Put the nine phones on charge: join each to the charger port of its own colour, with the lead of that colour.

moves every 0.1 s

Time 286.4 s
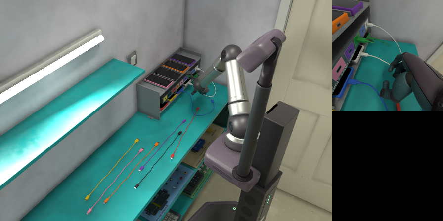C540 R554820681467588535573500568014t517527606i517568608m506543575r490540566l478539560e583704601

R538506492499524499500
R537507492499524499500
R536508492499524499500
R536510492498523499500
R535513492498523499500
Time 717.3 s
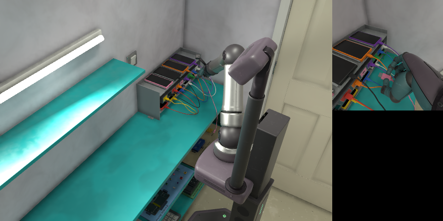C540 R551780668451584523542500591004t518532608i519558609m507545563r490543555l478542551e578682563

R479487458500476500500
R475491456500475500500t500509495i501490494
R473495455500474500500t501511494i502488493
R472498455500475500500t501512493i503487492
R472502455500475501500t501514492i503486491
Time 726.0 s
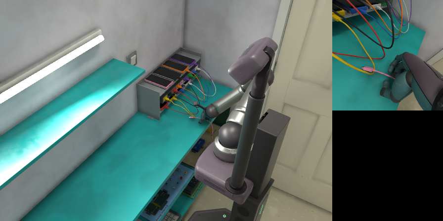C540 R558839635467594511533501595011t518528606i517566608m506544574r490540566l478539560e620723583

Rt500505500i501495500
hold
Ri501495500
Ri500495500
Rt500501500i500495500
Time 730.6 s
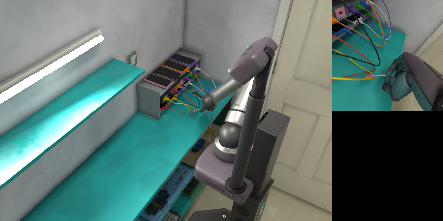C540 R559820635472594519557500582000t518539605i520550607m506545563r490543556l478542551e610704577

R506496497500517500500
R512494494500511500500e500497497
R517492490500506500500e508493489
R520491488
R522489486500499500500
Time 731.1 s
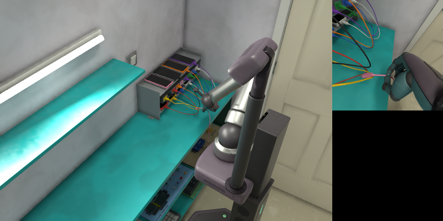C540 R564818633475594523568500573000t518539605i520549607m506545563r490543556l478542551e610702576

R523487484500495500500
R524485483500491500500
R523486482500489500500
R517490486
hold
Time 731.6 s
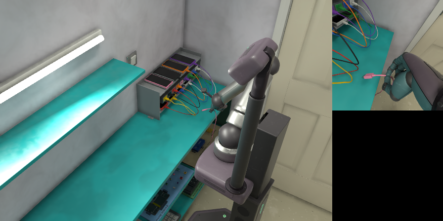C540 R573813626472594520560500580000t518539605i520549607m506545563r490543556l478542551e615694564

R503497497
hold
hold
hold
hold
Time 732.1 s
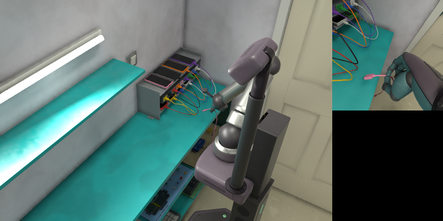C540 R573812626472594520559500581000t518539605i520549607m506545563r490543556l478542551e615693563

hold
hold
hold
hold
hold
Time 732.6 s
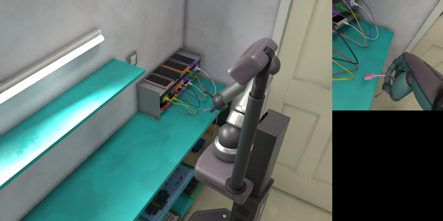C540 R573812626472594520559500581000t518539605i520549607m506545563r490543556l478542551e615693563

hold
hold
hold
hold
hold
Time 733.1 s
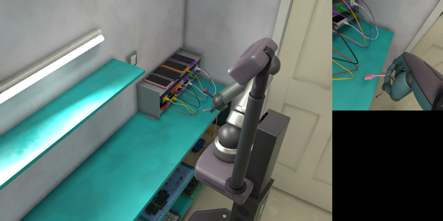C540 R573812626472594520559500581000t518539605i520549607m506545563r490543556l478542551e615693563

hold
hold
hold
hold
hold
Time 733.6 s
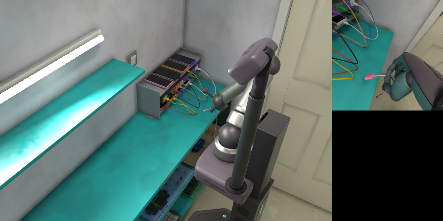C540 R573812626472594520559500581000t518539605i520549607m506545563r490543556l478542551e615693563

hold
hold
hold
R493481499501493501500
R487462498502486503500e492471464
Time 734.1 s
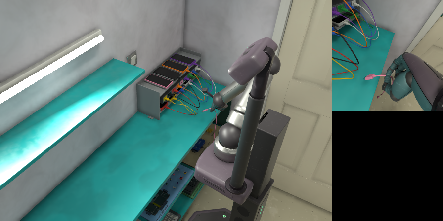C540 R572810626471594519557500582000t518539605i520549607m506545563r490543556l478542551e615693562

R481445498503480504500e482459448
R479440497503478504500e469455442
R478440497502477504500e459457442
R476440497502477505500e456464445
R475441496501477505500e459472450
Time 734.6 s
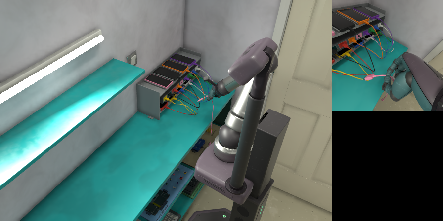C540 R563787626461591513530500595000t518539605i520549607m506545563r490543556l478542551e603676541

R472443495501477505500e461478456
R469447493500479505500e460483463
R466451492500482505500e459487468
R463454491500484505500e461491472
R461457490500485504500
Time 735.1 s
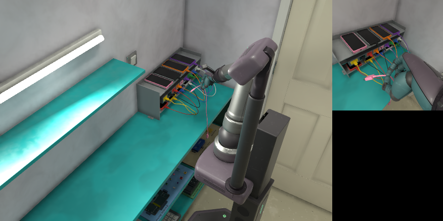C540 R550766623454589502504500600000t518539606i520549607m506545563r490543556l478542551e586669526

R460459489500486504500
R459460489500486504500
R459461488500486504500
R458461488500486504500
R458460487499486504500t502514492i503488491
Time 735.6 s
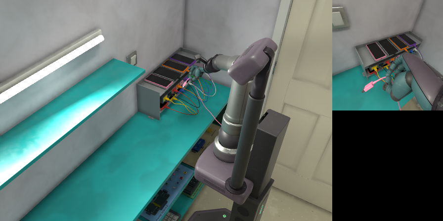C540 R533751618450586493485500599000t517540605i520548607m506545562r490543556l478542551e578668518

R457465486499486504500
R455474484499486504500
R454486482499486503500
R455503480499487502500
R459518479499488501500
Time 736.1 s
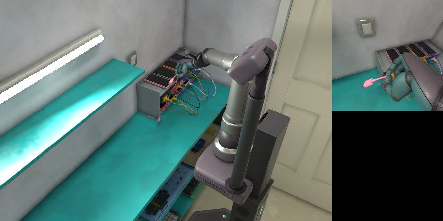C540 R515744611449584482466500594000t516540605i520549607m506545562r490543556l478542551e577668517

R462529478500490501500
R465534478500491501500
R466536478500491501500
R466536478500491500500
R467536476500491500500e513508541
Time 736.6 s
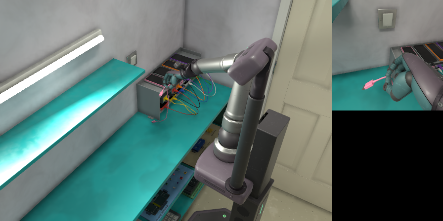C540 R500757603452584475454500589000t516540605i520549607m506545562r490543556l478542551e582669528

R467535474500491500500
R468535471501490500500
R468535468501490499500
R468535463501490499500
R468535459502490498500
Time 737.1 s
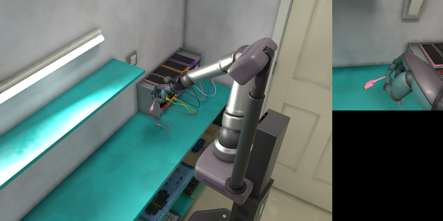C540 R487772590456584469442500582000t516540605i520549607m506545562r490543556l478542551e585673545

R470534456502490498500
R471533454502490498500
R472533453502490498500
R473533452502490498500
R474533452502490498500
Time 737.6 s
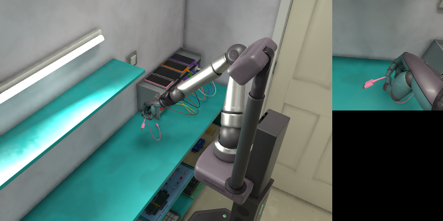C540 R475786572464587466431500573000t516540605i520549607m506545562r490543556l478542551e579681561

R475533451502491498500
R476533451502491498500
R478533450502492499500
R479533450501494500500
R481534449500496501500
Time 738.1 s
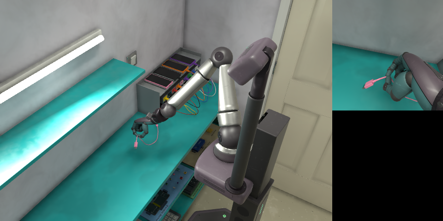C540 R465799553469588464424500565000t516540605i520549607m506545562r490543556l478542551e565692574

R483534449499497501500
R484534448
R485534448499498501500
R485534448499498501500
R485534448499497501500e447549506
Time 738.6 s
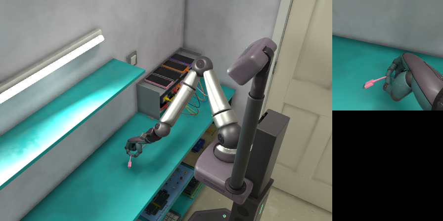C540 R458813532469587462422500562000t516540605i520549607m506545562r490543556l478542551e546709583

R486533448499497501500e448549500
R488531450499496501500e453546497
R488528453498495501500
R489525456498493501500
R490524459498492502500
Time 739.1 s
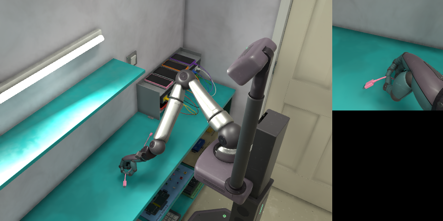C540 R453825513471586458417500556000t516540605i520549607m506545562r490543556l478542551e527727582

R491524464498492502500
R493525471498493501500
R496525481
R499525490
R501524497e495528502
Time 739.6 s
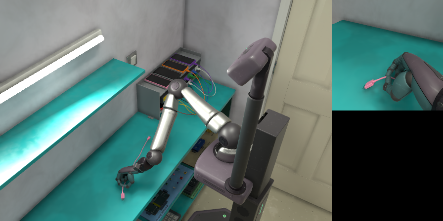C540 R450835503474585454413501550000t516540605i520549607m506545562r490543556l478542551e518739579

R502523500500500501500
R502516501
hold
hold
hold
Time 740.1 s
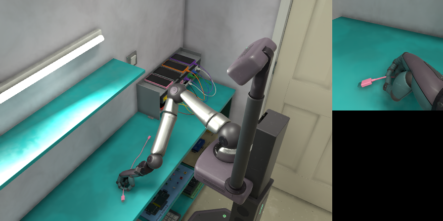C540 R450840504473585454414500550000t516540605i520549607m506545562r490543556l478542551e518746580

hold
hold
hold
hold
R502499501
hold
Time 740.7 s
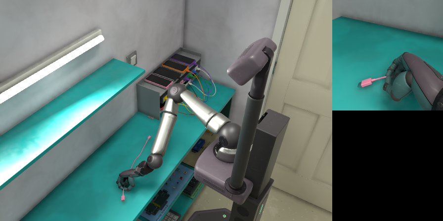C540 R450840504473585454414500550000t516540605i520549607m506545562r490543556l478542551e518746580

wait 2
R501499500
hold
Rt503513493
Rt502508496i501494495m500500502r500499502l500499501
Rt501497499i499507499m500499507r500499504l501498505
Rt501489502i498516501m500499508r500497507l500499506
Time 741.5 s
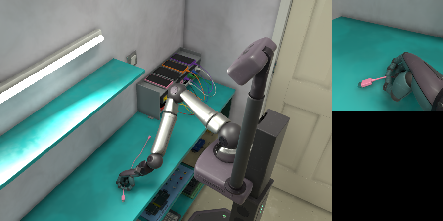C540 R450840504473585454414500550000t516540605i520550606m506545565r490542558l478540552e518746580

Rt501487503i497517502m500500506r500498507l501499507
Rt501490503i498512501m500500505
Rt500496500i499504500m500499504
Ri499500500r500500502
R501497501i500499500m500500501
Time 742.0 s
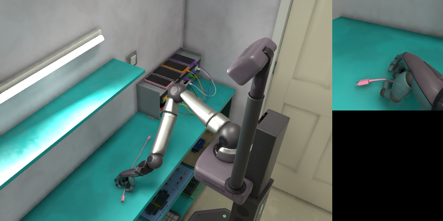C540 R450840504473585454414500550012t517528607i517567608m506543574r490540565l479539559e518746580

R503485503501503500500i500499500l500499501
R505472507501506499500t501500500
R508466512502510499500t500501500
R510468517501514499500
R512476520501519499500l500501499
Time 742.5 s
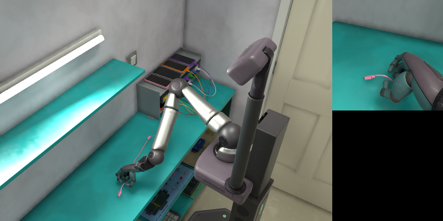C540 R452832507470586458418500558012t517528607i517566608m506544574r490540566l479538560e520737580

R512483521501523499500e502492500
R513488523501525499500
R514491523501526499500
R514492525501526500500
R514493525501526500500
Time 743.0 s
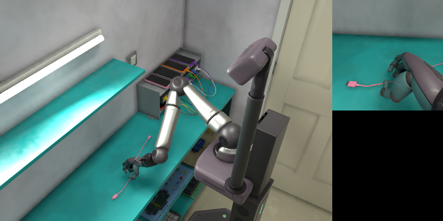C540 R456826517459586471442500581011t517529607i517566608m506544574r490540566l478539559e520735579

R514493525501525500500
R514493525501525499500
R514493525500525499500e499505500
R514492524500526499500e499506501
R513493525500526499500
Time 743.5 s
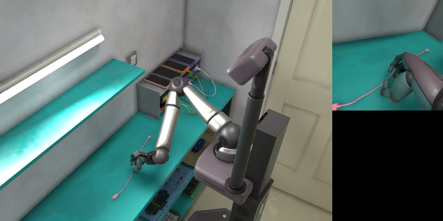C540 R461824527452587487473500596011t517529607i517566608m506544574r490540566l478539559e519736579

R513493525501526499500
R513493525501526499500
R513494525500526499500
R512495525500526499500
R511496526500525499500e500499499
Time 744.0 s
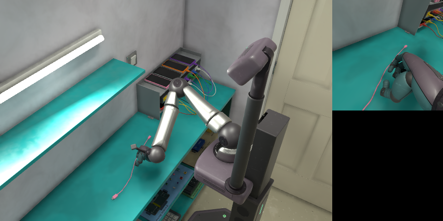C540 R466821538452587504509500600011t517529607i517566608m506544574r490540566l478539559e519737580

R510497525500525499500e498488494
R510497525500525499500e497478490
R509498525500526499500e498482493
R509499526500526499500e498484492
R508500526500526499500e499488495
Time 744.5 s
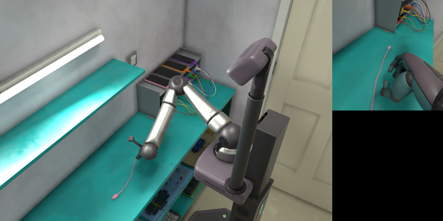C540 R470821548457588520543500590011t517529607i517566608m506544574r490540566l478539559e519732577

R507501526500526499500e499492496
R506501525499526500500e500495498
R506502526499526500500e499493496
R505503526499526500500e499496497
R504504526500525499500
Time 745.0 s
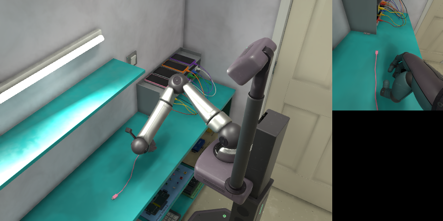C540 R473822559468589533572500569011t517529607i517566608m506544574r490540566l478539559e518728576

R504505526500525499500
R504506526499525499500e499505501
R504507526499526500500e498502499
R503507526499526500500
R502507526500526500500
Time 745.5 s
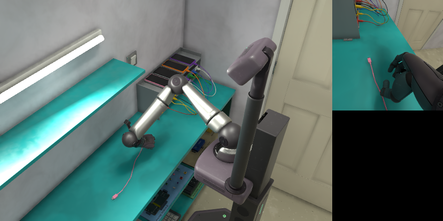C540 R474824570482589542592500540011t517529607i517566608m506544574r490540566l478539559e518730576

R502507527500526500500
R502507528500525500500
R502508527499525500500
R502508527499525500500
R502508527499526500500e498511501
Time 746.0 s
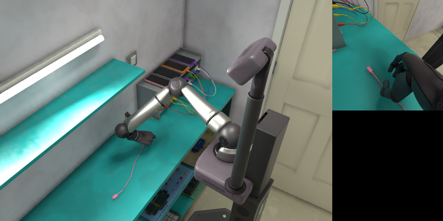C540 R475828581498590545600500505011t517529607i517566608m506544574r490540566l478539559e518736578

R502508527499526501500e497510500
R502507526500524501500
R502505518500517501500
R502502511500510500500
hold
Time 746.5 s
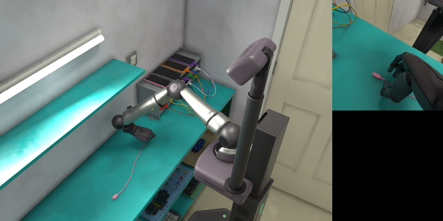C540 R476830590510590543597500476011t517529607i517566608m506544574r490540566l478539559e518740579

hold
hold
hold
R505506506500501500500
R508512512500503500500
R511518517500505500500
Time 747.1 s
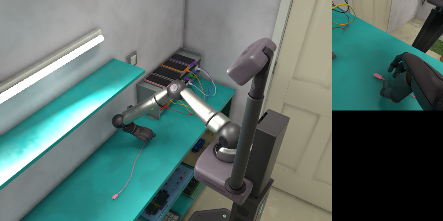C540 R477832591511590543597500474011t517529607i517566608m506544574r490540566l478539559e518741579

R510519517500506501500
R508519512
R505519507
R503517503
R502514501
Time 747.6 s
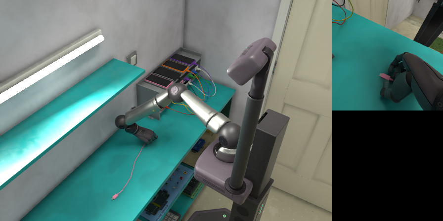C540 R480840596513590542595501469011t517529607i517566608m506544574r490540566l478539559e519746581

R501509500
hold
hold
Rt500499500
Rt500504500i500496500
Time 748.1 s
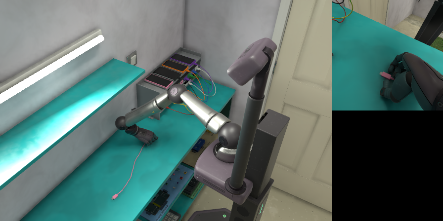C540 R480841596513590542595501469011t518529606i518566607m506544574r490540566l478539559e519748581

hold
Ri500496501
Ri500496501
Rt499502501i500496501
Rt499498501i500496501
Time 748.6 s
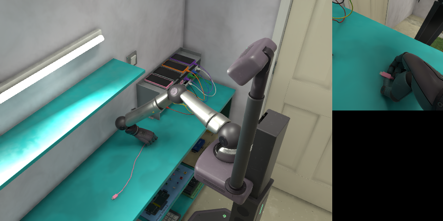C540 R480841596513590542595501469005t518533606i518561607m506544574r490540566l478539559e519748581

Rt499497500i500496500
Ri501496500
Ri501496501
Rt500498501i500498501
Rt500504499i500497498m500500499r500501499
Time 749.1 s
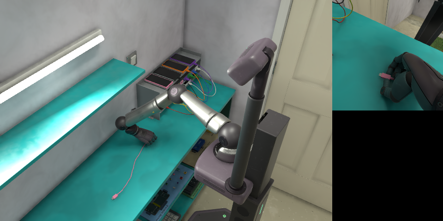C540 R480841596513590542595500469004t518531605i519556607m506544574r490540566l478539559e519748581

Rt501510497i501492496m500500497r500500497l501500497
Rt501514494i502489493
Rt501513494i503488493m500500497r500500497
R501499500t501513494i502487493m500500497r500500497l500500498
R502494499m500500497r500500497l500500498
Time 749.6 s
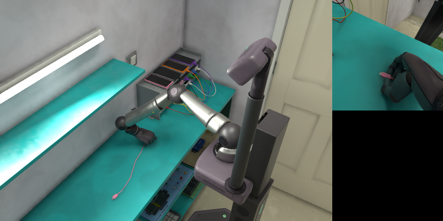C540 R480841596513590542595501469002t519534606i519556607m507544570r490540562l479540556e519748581

R501486499m500500497r500500497l500501498
R501474499t500511494i502488493m500500497r500500497l501501498
R501471500t500507496i502492495m500500497l500501498
R502479500t500505497i500494496m500500497r500501497l500501498
Rm500500497l500501498
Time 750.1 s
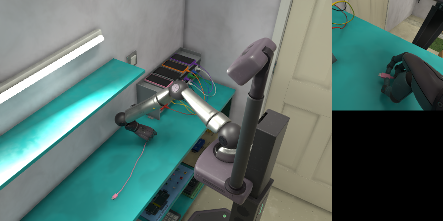C540 R480834596513590542595501469001t518534606i520557608m507544565r490540558l479541553e520742582

R501497500m500501498
Rr499501499
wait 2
Rr500502499
hold
R506495501500498500500
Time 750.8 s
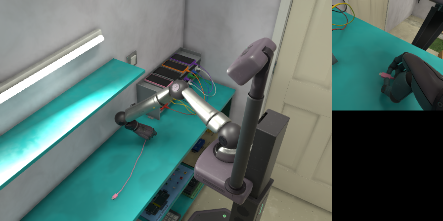C540 R480833596513590542595501469002t518534606i519557608m507545563r490543556l478542551e520742582

R516484505501492499500
R527473509503486499500
R535465512504482499500
R538463513504481499500
R539462513504481500500
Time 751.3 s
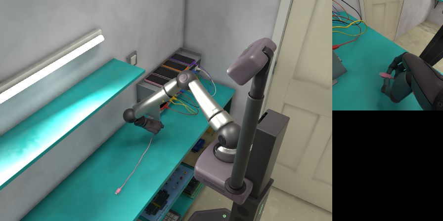C540 R491822600505588547599500489002t518534606i519557608m507545563r490543556l478542551e529729584

R539463514504480500500
R538463515504480500500e543455501
R538464518504480500500
R537467522503479500500t501504498i501493496
R536469526502477500500
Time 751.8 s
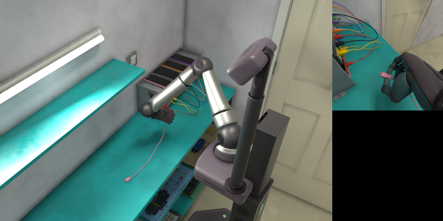C540 R505808607490585551599501517002t518534606i518557608m507545563r490543556l478542551e546710584

R535472529501476500500
R534473532501476500500
R534475534501476500500
R533475535501476500500e557468480
R534475534500475500500e558470476
